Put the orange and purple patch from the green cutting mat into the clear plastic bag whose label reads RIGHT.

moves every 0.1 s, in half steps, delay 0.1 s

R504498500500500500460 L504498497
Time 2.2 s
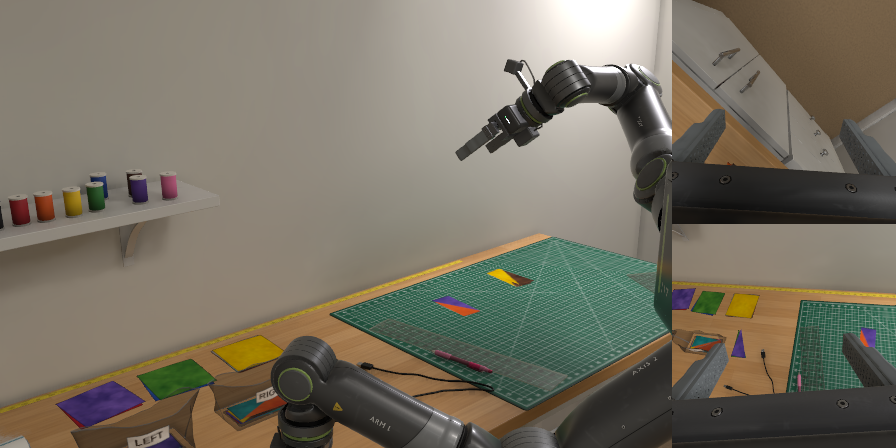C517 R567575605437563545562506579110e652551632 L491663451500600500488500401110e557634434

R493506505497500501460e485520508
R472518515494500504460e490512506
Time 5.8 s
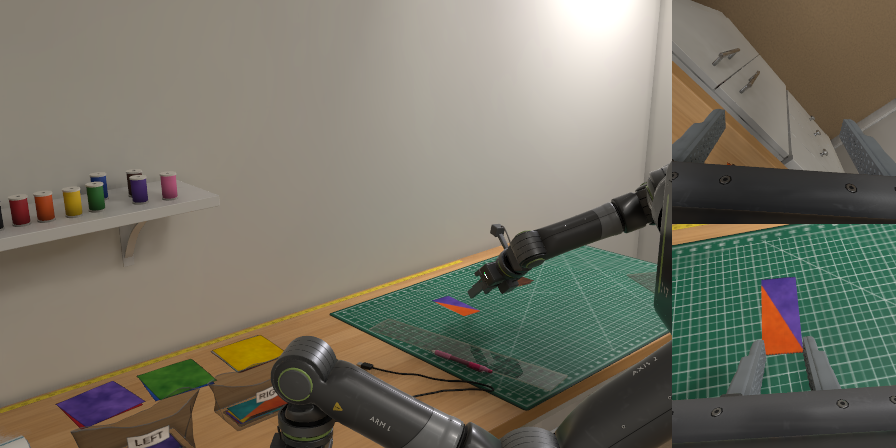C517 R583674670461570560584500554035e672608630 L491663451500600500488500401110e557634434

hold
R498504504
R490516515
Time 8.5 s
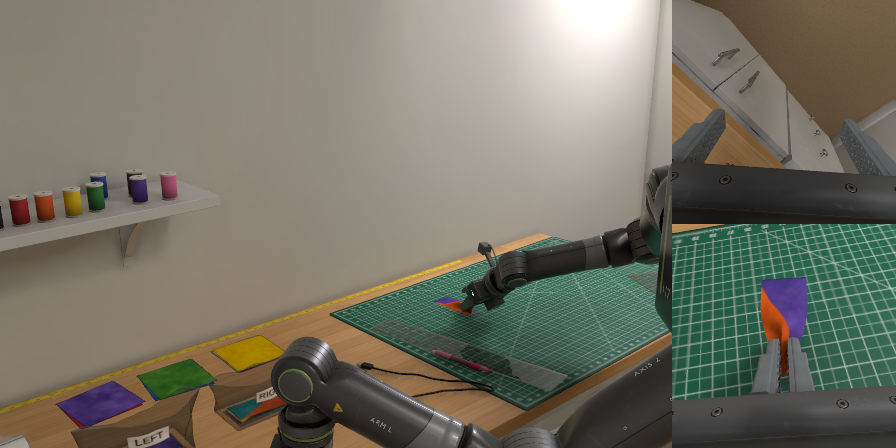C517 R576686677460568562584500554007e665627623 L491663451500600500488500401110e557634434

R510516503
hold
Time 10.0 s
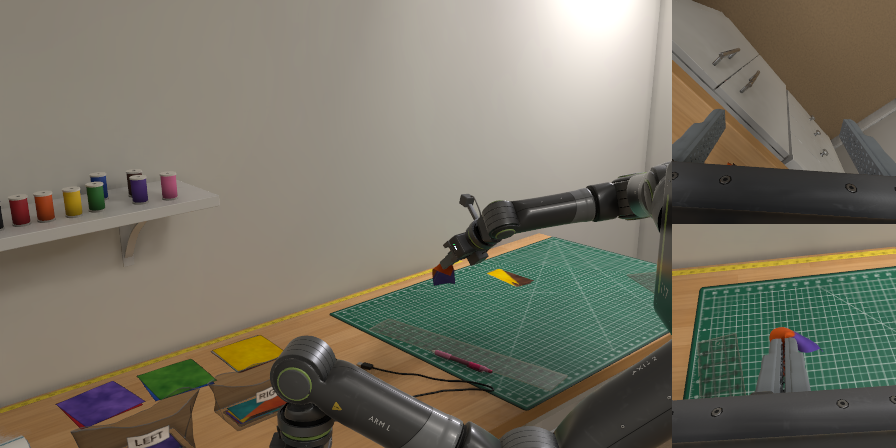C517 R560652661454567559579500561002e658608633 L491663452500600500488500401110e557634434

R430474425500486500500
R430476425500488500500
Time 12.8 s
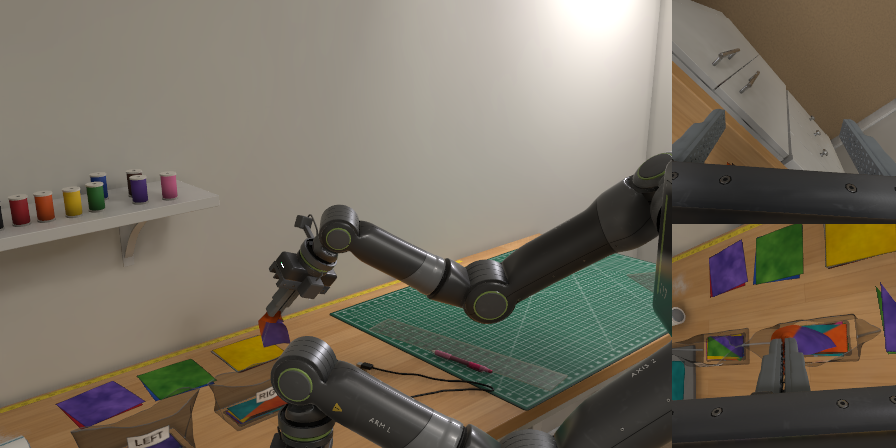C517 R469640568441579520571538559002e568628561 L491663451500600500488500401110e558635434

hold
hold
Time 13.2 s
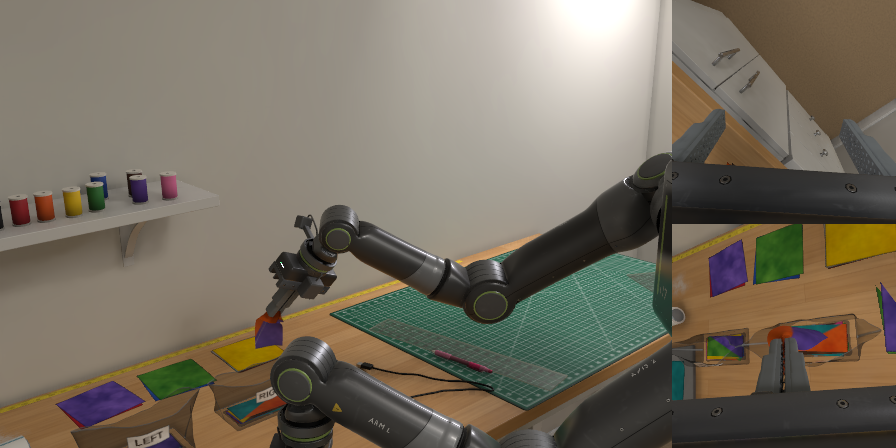C517 R469640568442579520571538559002e568628561 L491663451500600500488500401110e558634434

R499548502495498493500
R496556504493498492500
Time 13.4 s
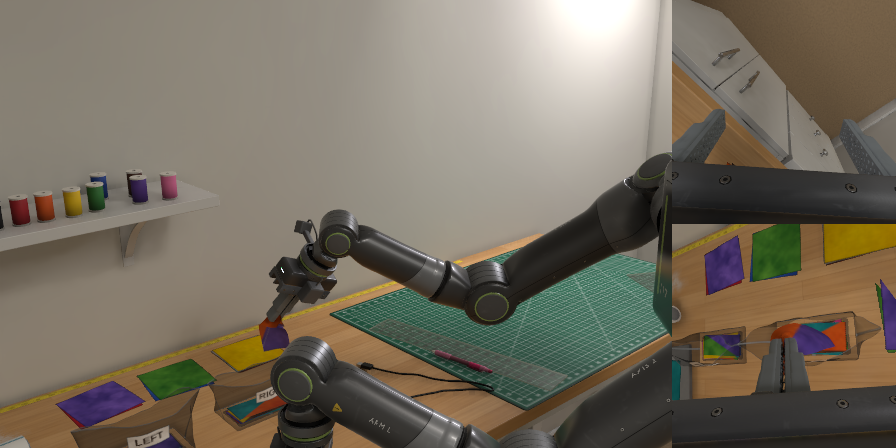C517 R469642568442579519571538559002e569629561 L491663451500600500488500401110e558634434

R494560508492498489500
R492560512492498489500
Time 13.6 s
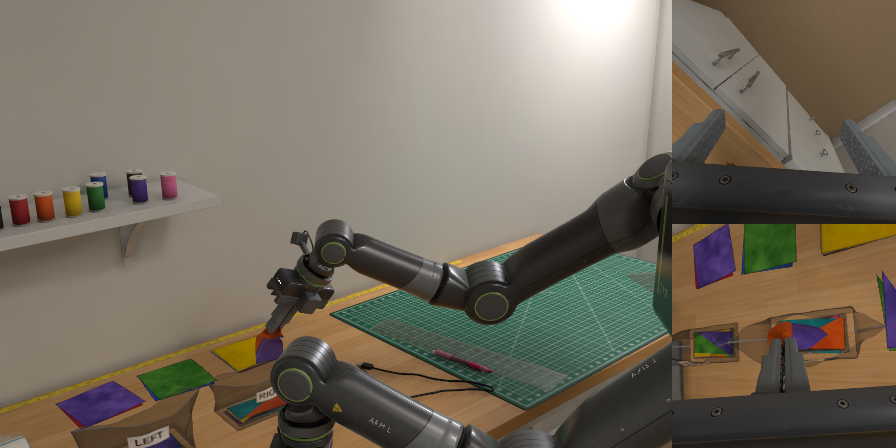C517 R469648568445582517572537559002e568629562 L491663451500600500488500401110e558634434

R491558513492498489500
R491558513494498490500
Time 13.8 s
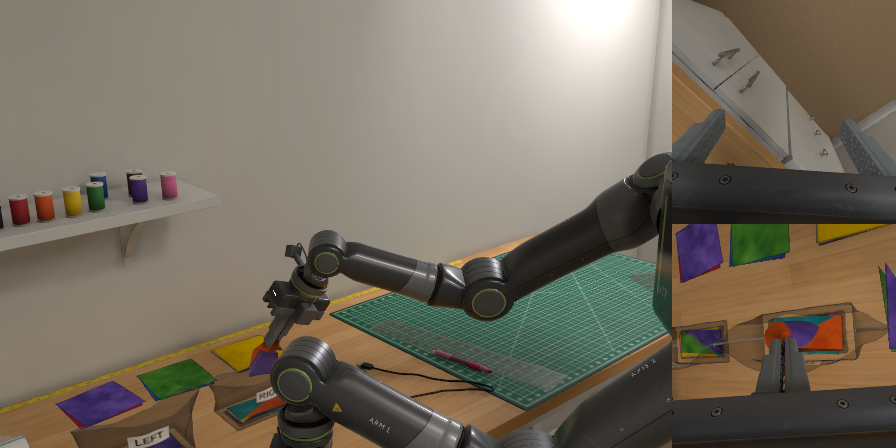C517 R467657570449585513574535558002e567627563 L491663451500600500488500401110e558634434

R491556513
R493552514498500499500
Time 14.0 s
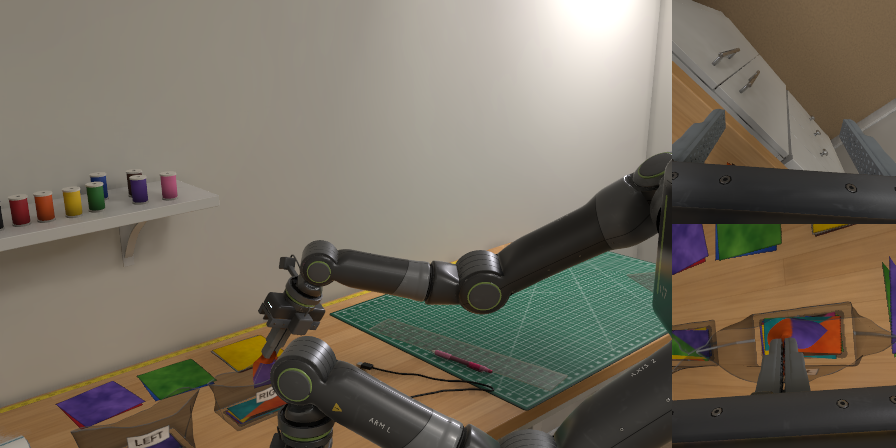C517 R466664571453587511575533558002e565623563 L491663451500600500488500401110e558635434

R496542512
R498528508
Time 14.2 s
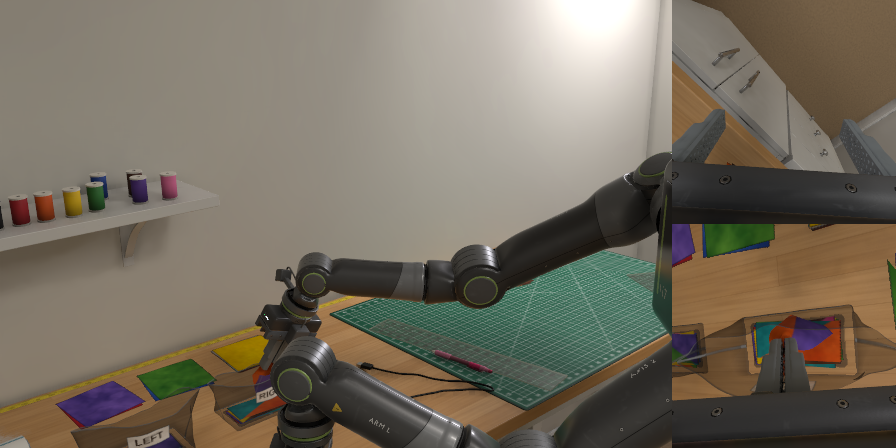C517 R464669572453588510575533558002e564621563 L491663451500600500488500401110e558635434

R503514504500500500500
hold
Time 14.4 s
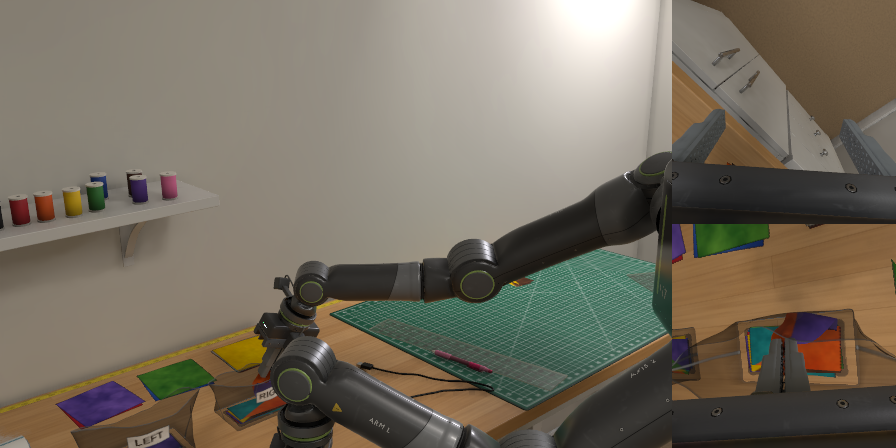C517 R463675574453588510575533557002e562618563 L491663451500600500488500401110e558635434

hold
hold
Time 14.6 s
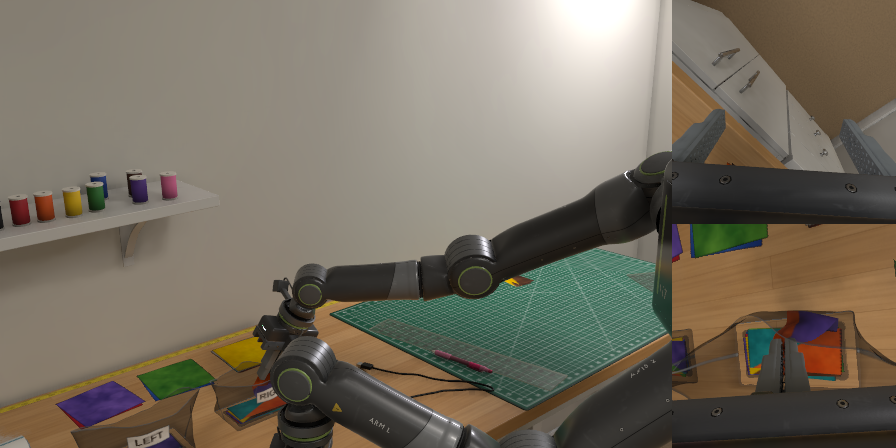C517 R463675574454588510575533557002e562617563 L491663451500600500488500401110e558635434

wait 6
R510496498500500500520
hold
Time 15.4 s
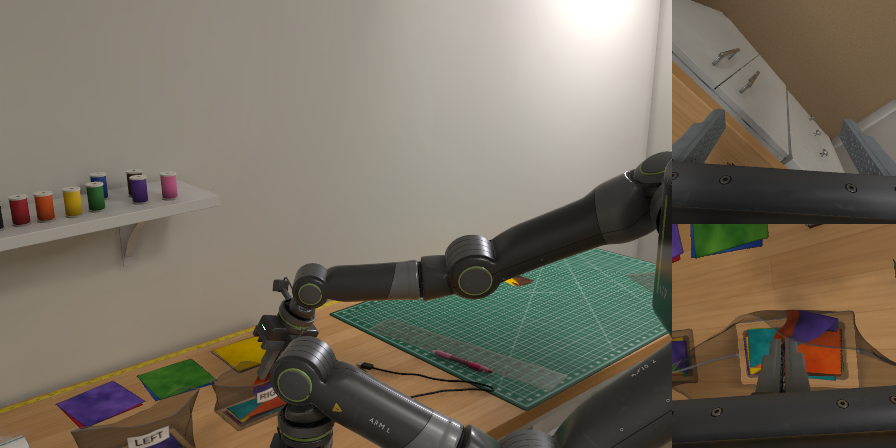C517 R463675574454588510575533557002e562617563 L491663451500600500488500401110e558635434

hold
R507496499
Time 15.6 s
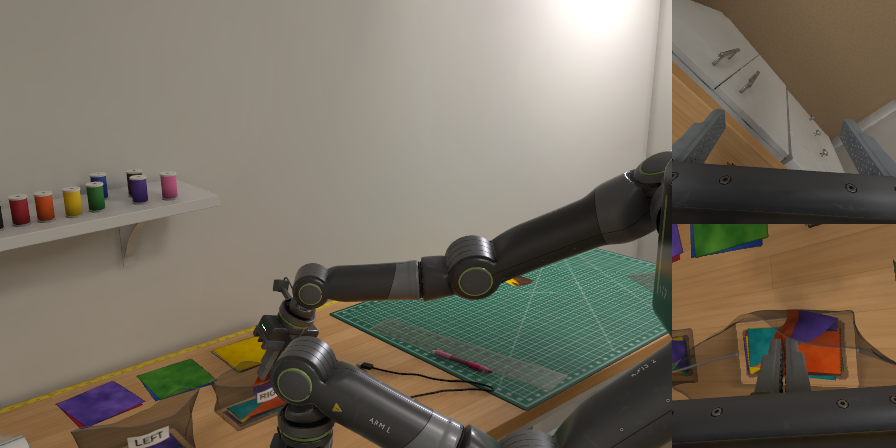C517 R463675574454588510575533557009e562617563 L491663451500600500488500401110e558635434

hold
hold
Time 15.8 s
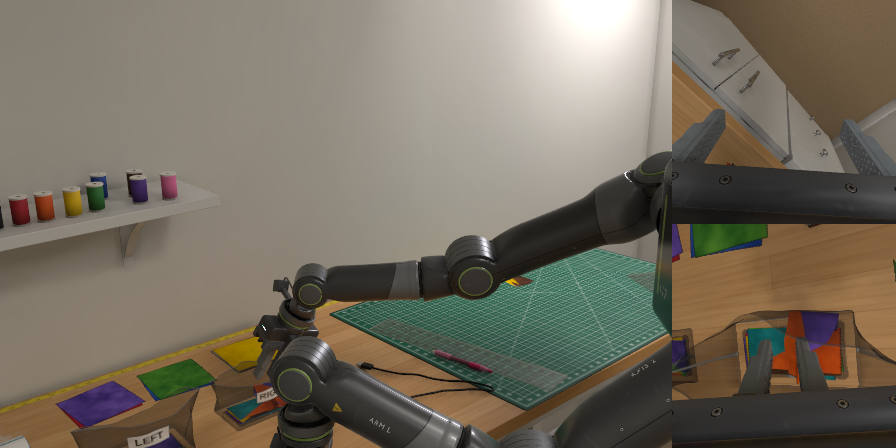C517 R463675574454588510575533557022e562617563 L491663451500600500488500401110e558635434

R510492498
R515476496501500503500
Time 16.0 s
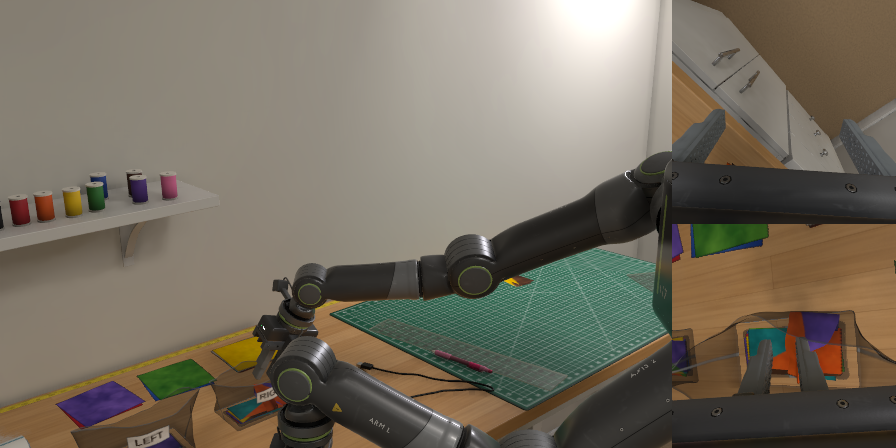C517 R463675574454588510575533557022e562616563 L491663451500600500488500401110e558635434

R521454493502500505500
R530436490501500507500
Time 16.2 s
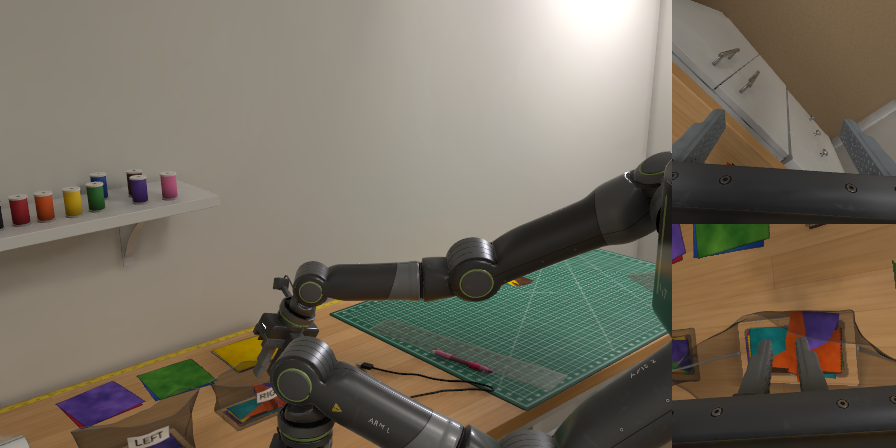C517 R463674574454588510575533557022e563620563 L491663451500600500488500401110e558635434

R533424488500500509540
R539424484504500511540
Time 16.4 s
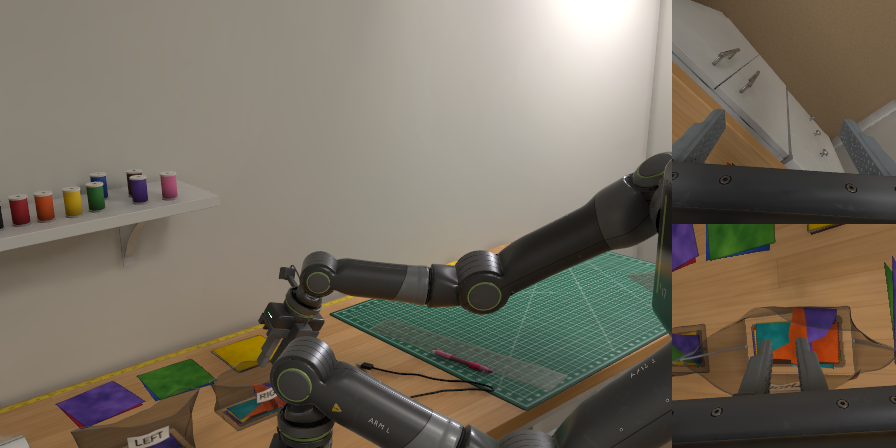C517 R466666572451586511574535558022e567626564 L491663451500600500488500401110e558635434

R547426483504500513540
R554434482503500517540
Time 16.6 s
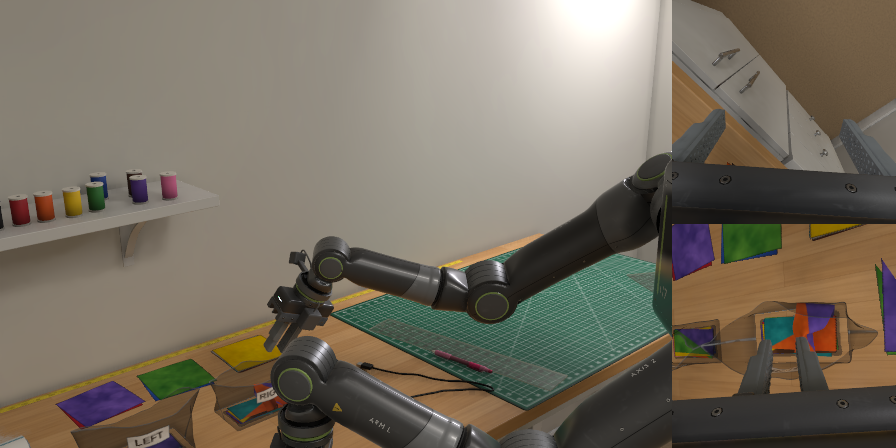C517 R470658571447584512572538558022e571631565 L491663451500600500488500401110e558635434

R558442482504500520540
R550454485504500515540
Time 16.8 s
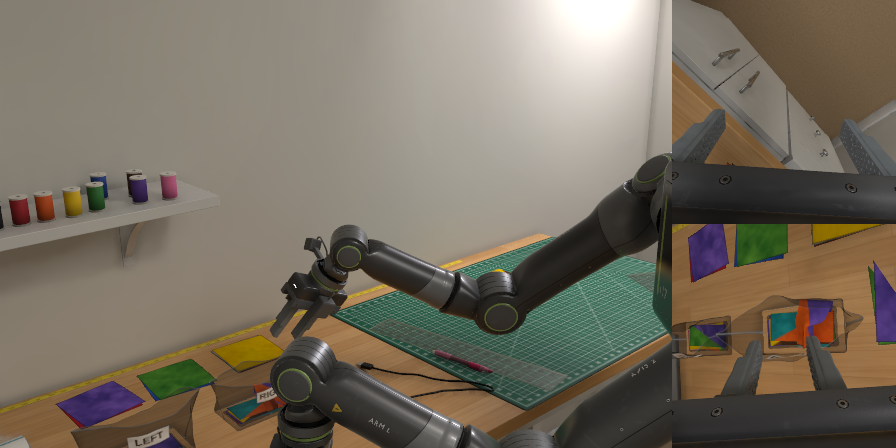C517 R476650569442580513570542559049e575637565 L491663451500600500488500401110e558634434

R535466488502500510540
R516482495502500505540
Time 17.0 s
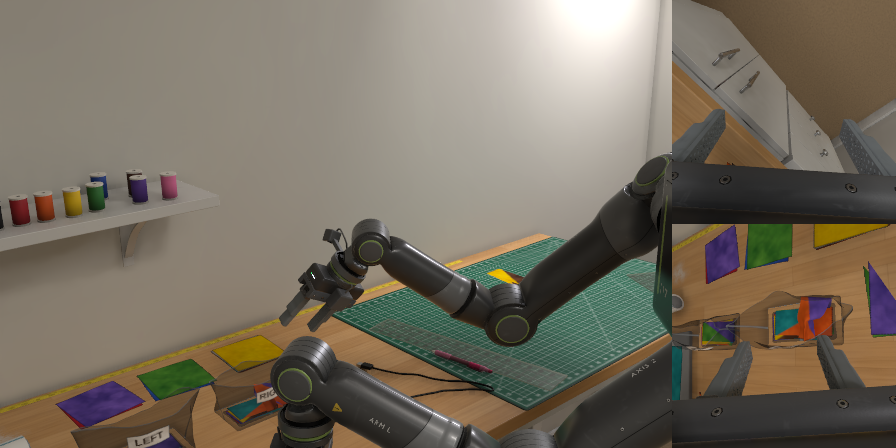C517 R481646568437577514567545559062e579642564 L491663451500600500488500401110e557634434

R505496498501500503531
hold
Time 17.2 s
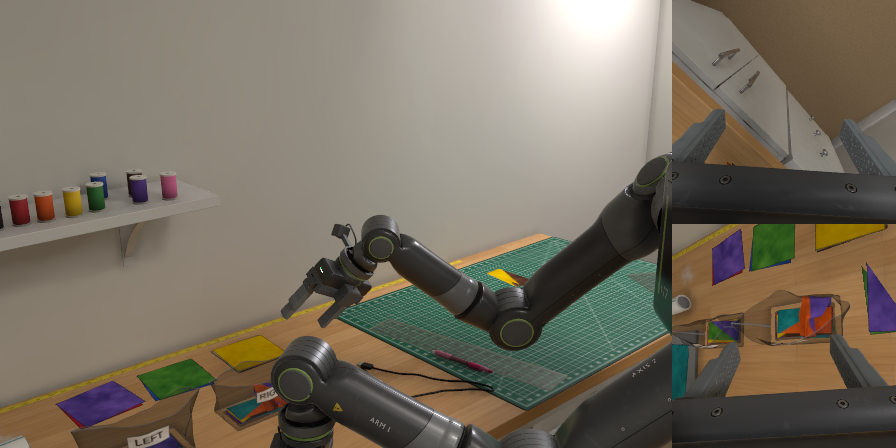C517 R484643567435574514566546559093e580643563 L491663451500600500488500401110e557634434

hold
hold
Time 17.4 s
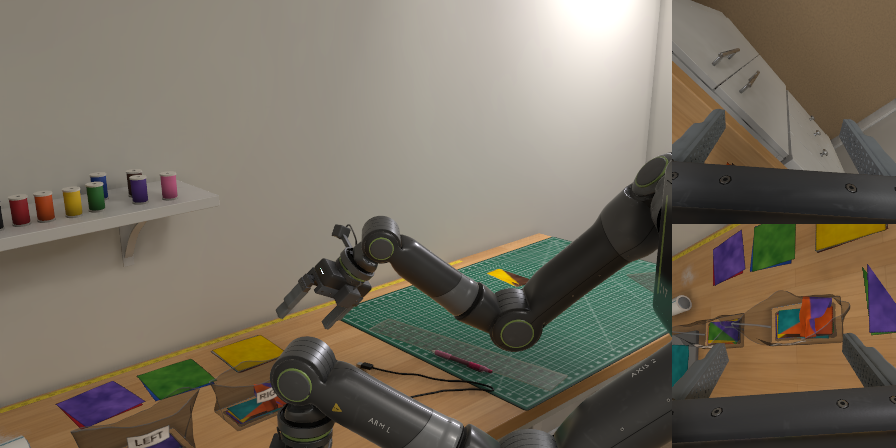C517 R483643567434574514566547559110e581643563 L491663451500600500488500401110e557634434

hold
hold
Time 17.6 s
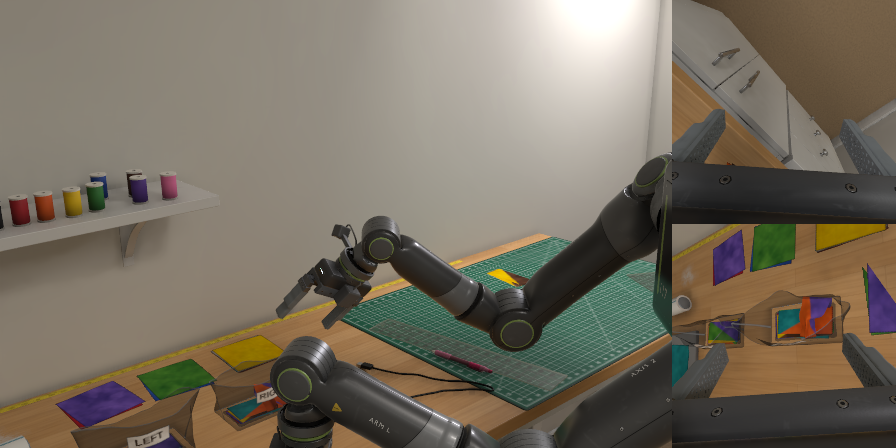C517 R483643567434574514566547559110e581643563 L491663451500600500488500401110e557634434

hold
hold
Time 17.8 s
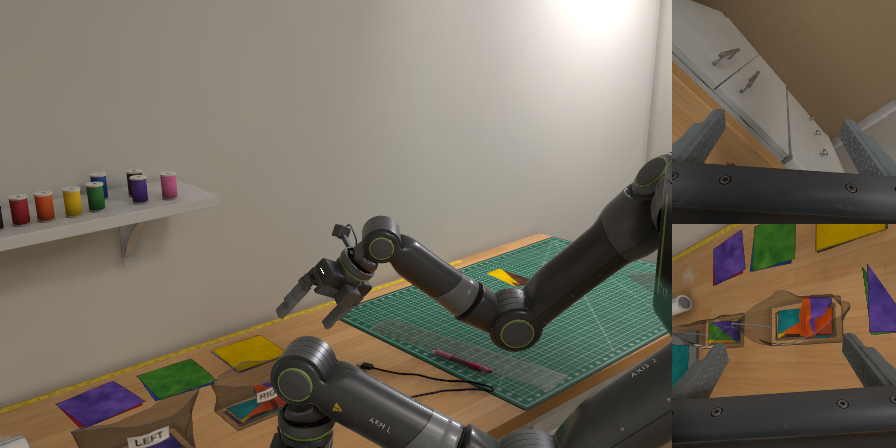C517 R483643567434574514566547559110e581643563 L491663451500600500488500401110e557634434

hold
hold
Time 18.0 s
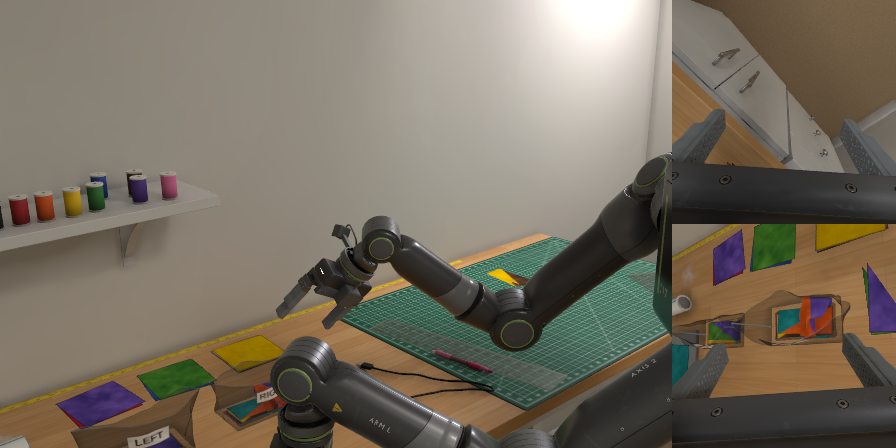C517 R483643567434574514566547559110e581643563 L491663451500600500488500401110e557634434

hold
hold
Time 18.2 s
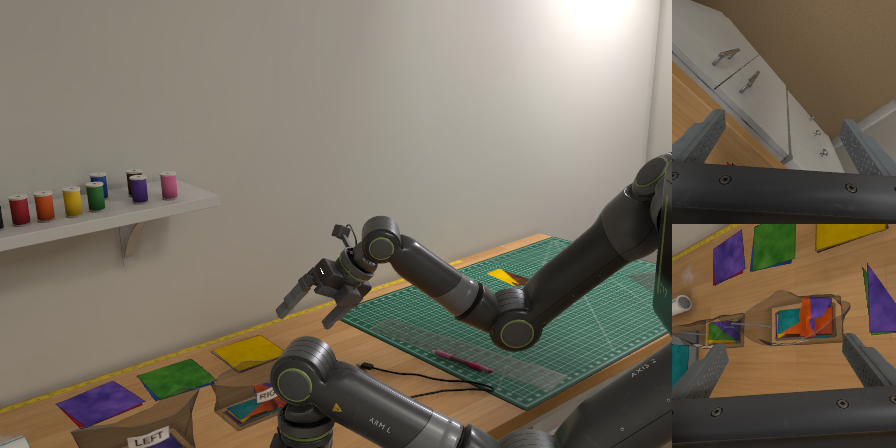C517 R483643567434574514566547559110e580643563 L491663451500600500488500401110e557634434

done
